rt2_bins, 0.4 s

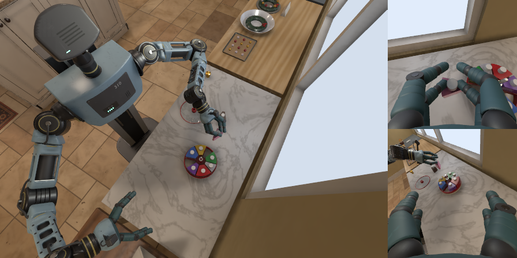R 535 -239 298, 16 83 -53, 89 -36 -30, 112, tips 19 -66 131, 19 66 131, -19 66 131, -19 -66 131. L 542 228 172, 82 -5 -58, -7 -100 0, 12, tips 19 14 131, 19 -14 131, -19 -16 132, -19 16 131. Base. Camera 647 -96 946, -25 30 -92, 75 66 1

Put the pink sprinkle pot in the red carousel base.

0 128 127 128 128 128 128 0 128 128 128 128 128 128 128 128 128 128 128 128 136 80 107 128 128 136 228 128 128 128 128 128 128 128 129 128 128 126 128 128 128 128
